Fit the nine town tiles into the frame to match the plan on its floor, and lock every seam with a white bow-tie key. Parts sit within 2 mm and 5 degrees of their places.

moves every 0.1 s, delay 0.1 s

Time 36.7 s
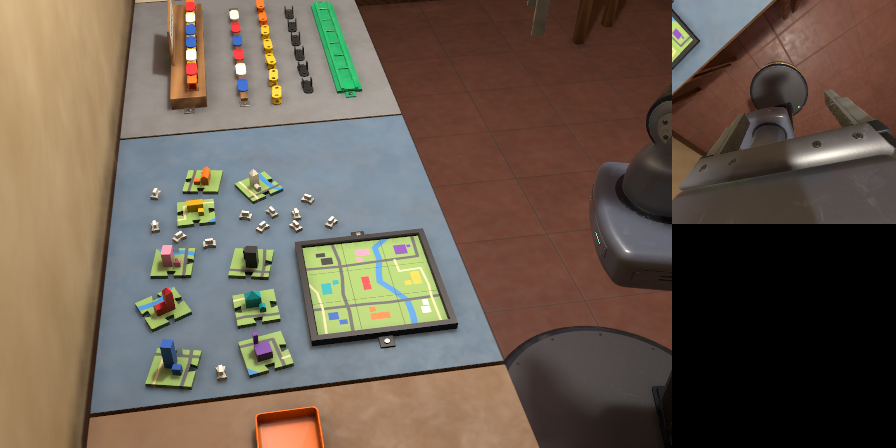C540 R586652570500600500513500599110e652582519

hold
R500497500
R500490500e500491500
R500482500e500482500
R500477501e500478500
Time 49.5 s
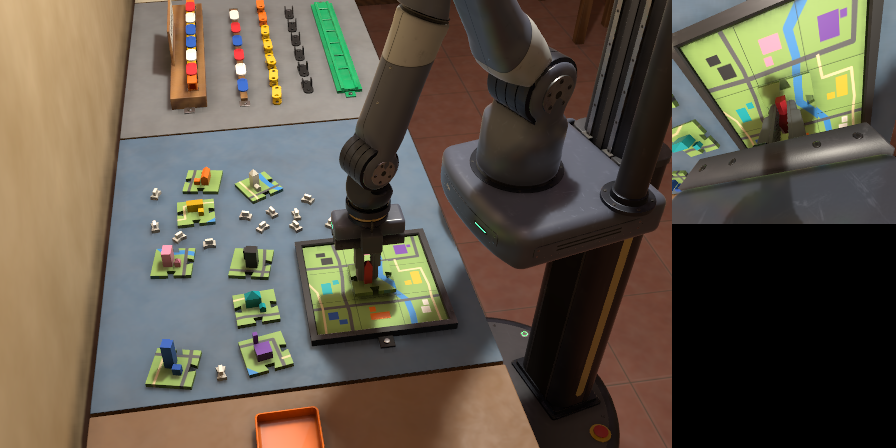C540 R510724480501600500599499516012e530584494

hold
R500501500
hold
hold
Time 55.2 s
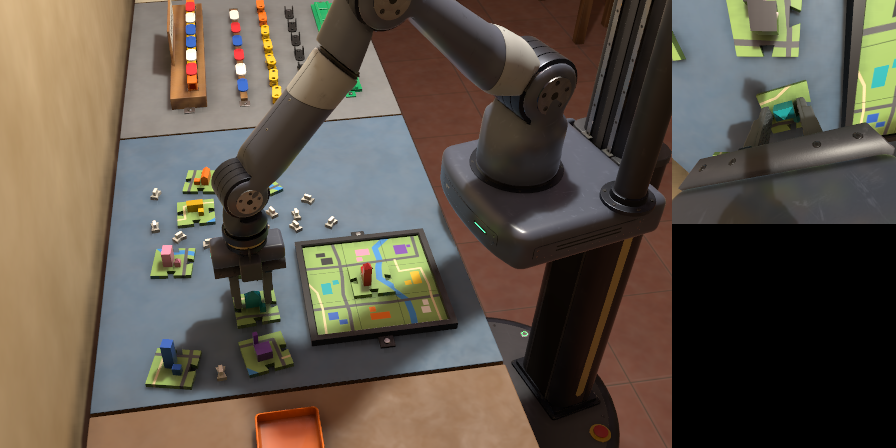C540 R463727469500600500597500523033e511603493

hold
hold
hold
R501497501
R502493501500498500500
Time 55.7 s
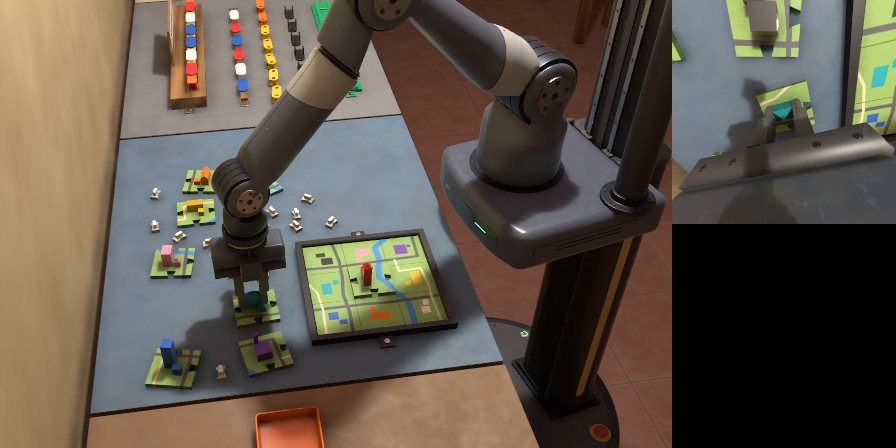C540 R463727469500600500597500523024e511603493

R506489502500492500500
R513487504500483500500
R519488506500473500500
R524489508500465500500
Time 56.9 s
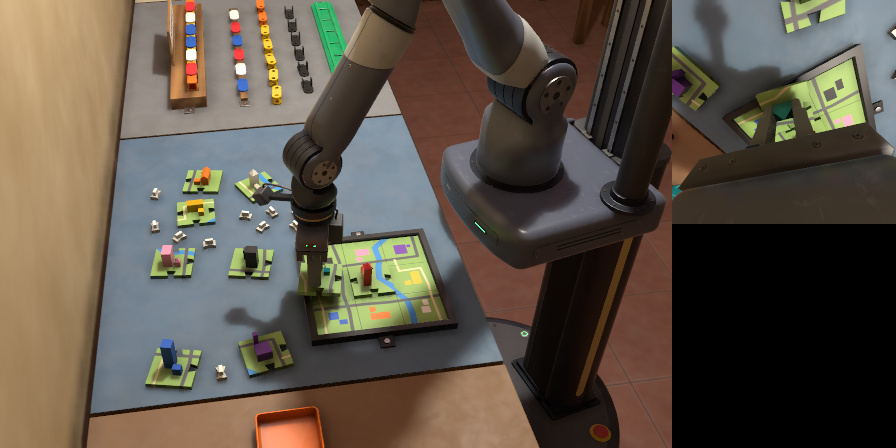C540 R490720477500600500498500600024e525587496

R508505503500489500500
R503502501500496500500
R501500501
hold
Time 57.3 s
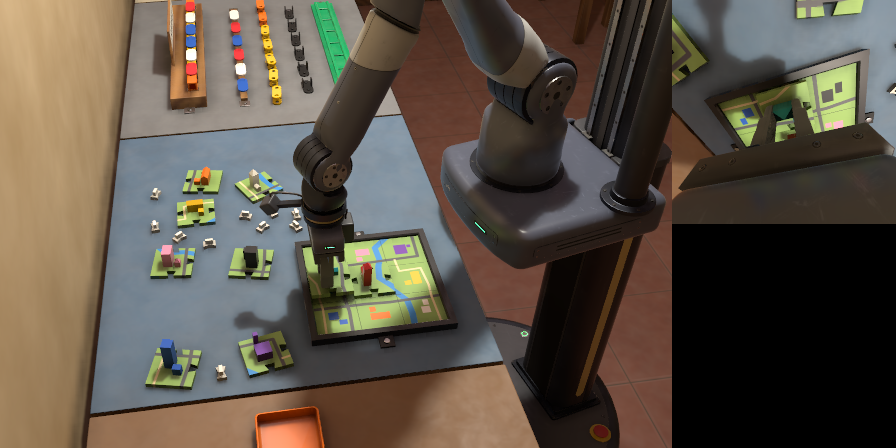C540 R492722477500600500484500599024e525587496

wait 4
R500500500
R500501500
R500502500
R500503501
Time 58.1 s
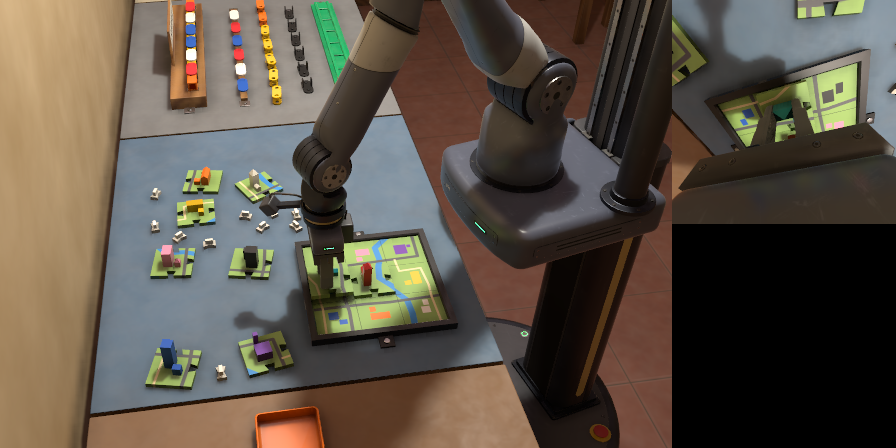C540 R492722477501600500484500599024e525588496

R501504501
R501504501
R501503501
R501502501
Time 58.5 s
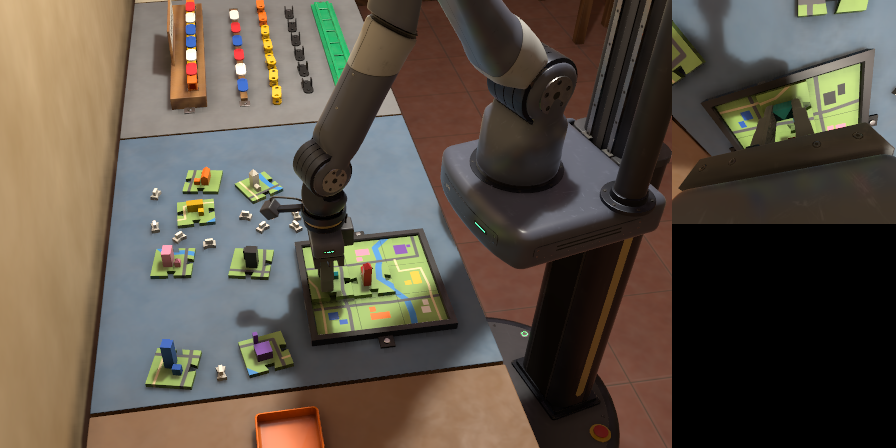C540 R492724477500600500484500599024e523589495

R500502501
hold
hold
R501500500500500501510
hold
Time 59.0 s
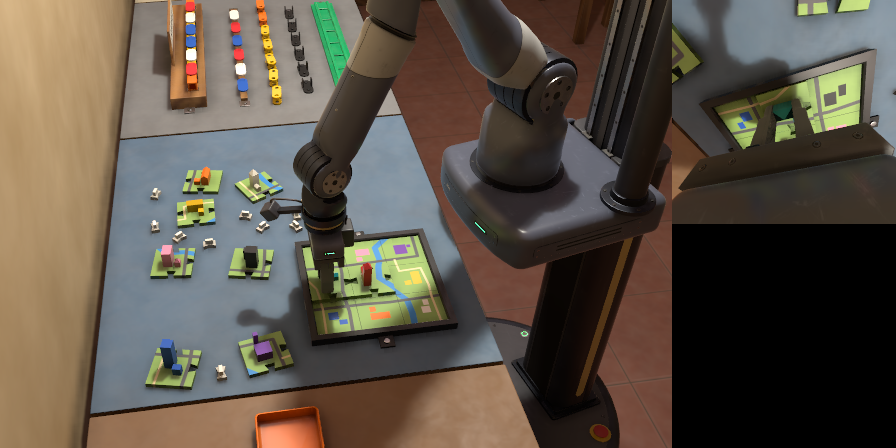C540 R492725477501600500484500599024e523589495

hold
R500500501
R500498501
R500490501
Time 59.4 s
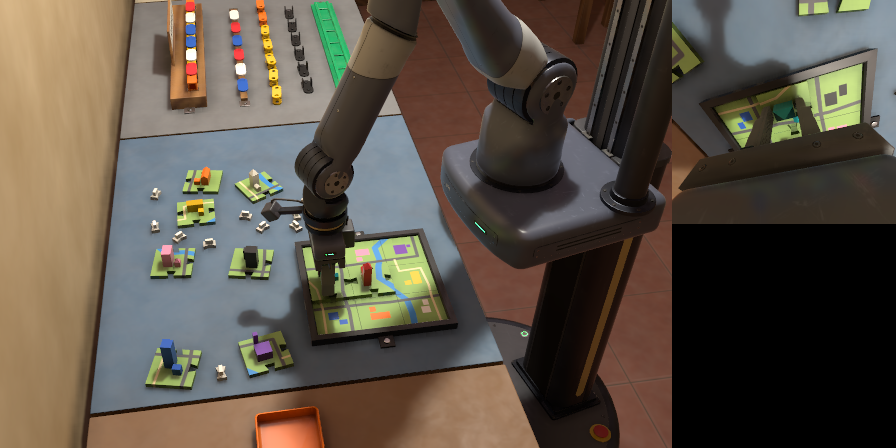C540 R493725477500600500484500599034e523589494

R500481501
R499478501
R496479502
R484483505
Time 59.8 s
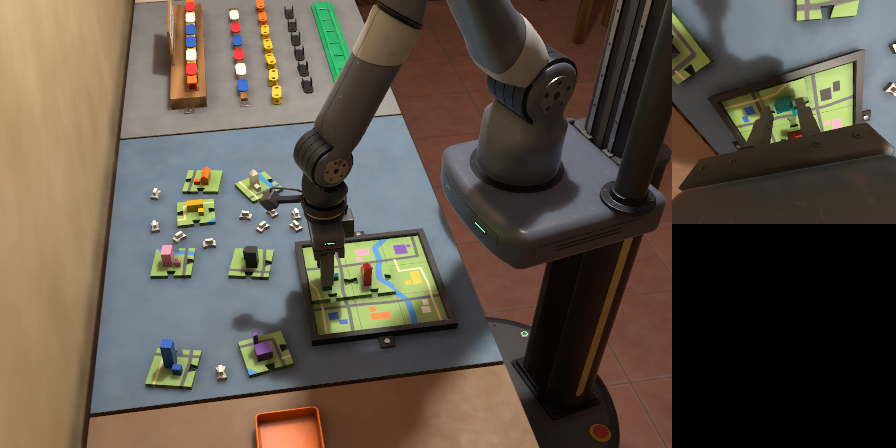C540 R492719477500600500484500599034e527585497

R471489508500501499500
R458495511500503499500
R450499513500503500500
R447501514500503501500
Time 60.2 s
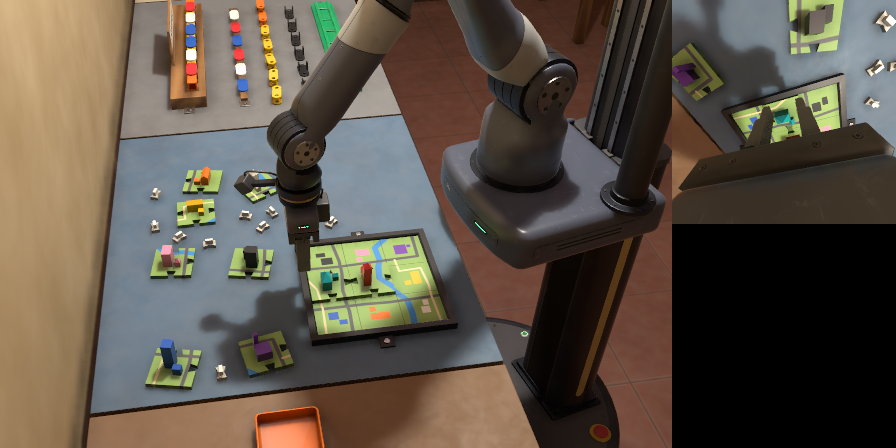C540 R480713480501600500486500599034e524586501

R447502514500503501500
R447503514500503500500
R446504514500503500500
R447505514500502501500
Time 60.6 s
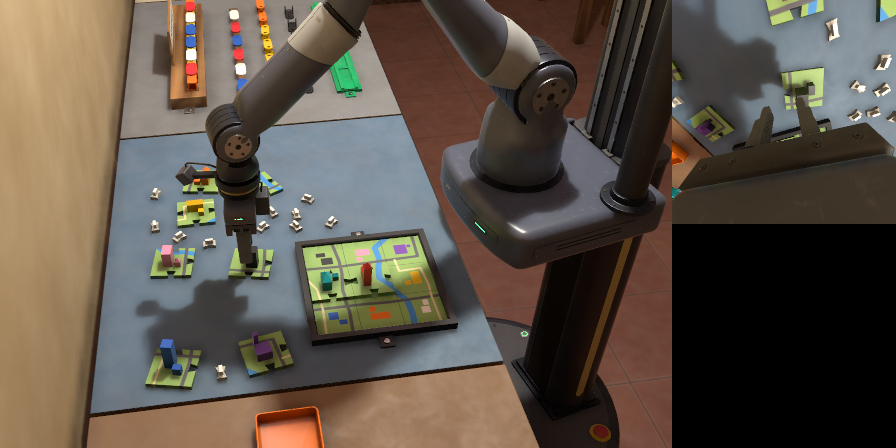C540 R456714486501600500490500600034e512595504

R449505514500502501500
R451504513500503501500
R456504511
R468503508500502501500
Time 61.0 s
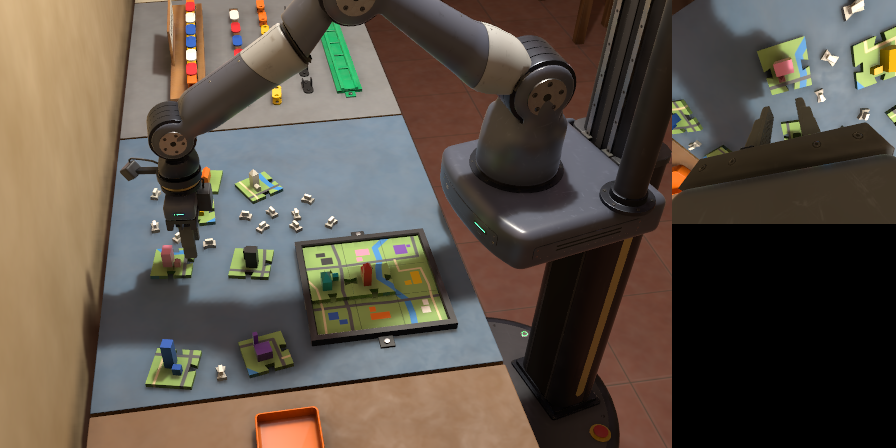C540 R433717492501600500494500600034e500610507

R480503506
R491501502
hold
hold
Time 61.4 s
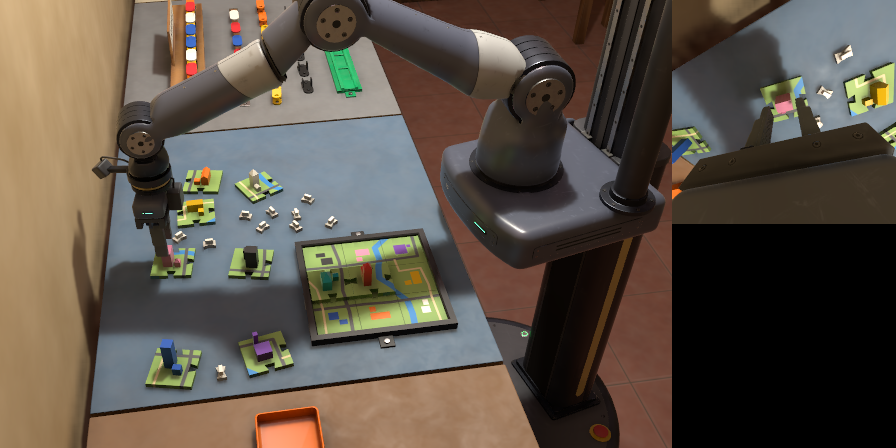C540 R423718494500600500496500600034e495618509

hold
hold
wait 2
R501505501
R502511501
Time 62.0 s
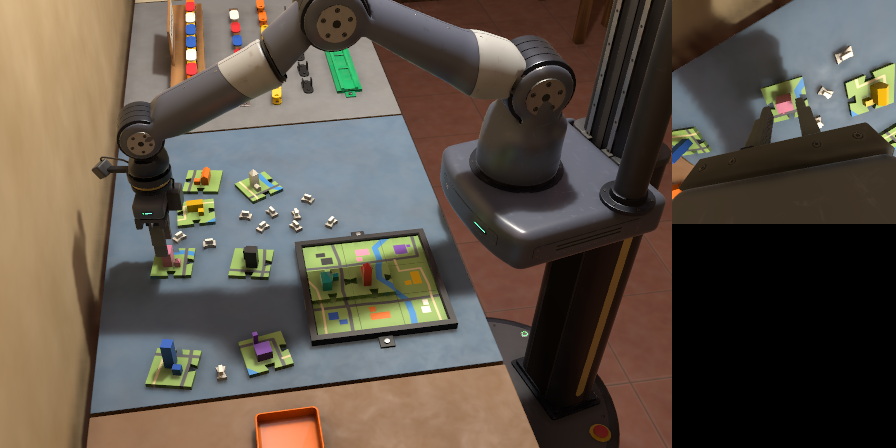C540 R423718494500600500496500600034e496618508

R502515500
R501516500
R501513500
R500508501
